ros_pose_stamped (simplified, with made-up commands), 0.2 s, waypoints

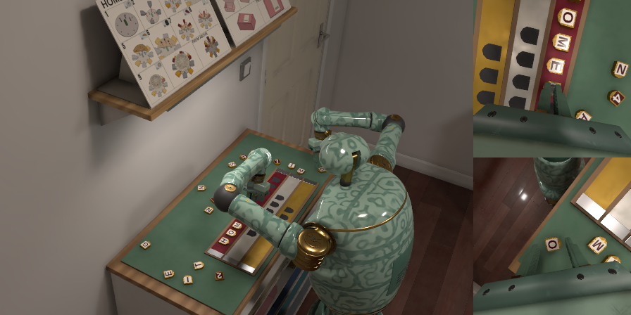R 378 -393 49, -23 15 -96, 54 84 0, 51. L 473 25 44, -3 28 -96, 100 10 0, 8. Base. Camera -316 1269 1407, 45 -65 -61, -81 -59 3
right_pose: {position: {x: 0.3783, y: -0.3933, z: 0.0488}, orientation: {x: -0.282, y: -0.949, z: -0.038, w: 0.135}}
right_gripper: {position: 0.0506}
left_pose: {position: {x: 0.4730, y: 0.0249, z: 0.0445}, orientation: {x: -0.665, y: -0.733, z: -0.096, w: 0.105}}
left_gripper: {position: 0.0076}
base: {forward: 0.0000, left: 0.0000, turn_left: 0.000}

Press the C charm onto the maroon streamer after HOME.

left_pose: {position: {x: 0.4726, y: 0.0252, z: 0.0419}, orientation: {x: -0.665, y: -0.733, z: -0.096, w: 0.104}}
left_gripper: {position: 0.0088}
base: {forward: 0.0001, left: -0.0002, turn_left: 0.000}
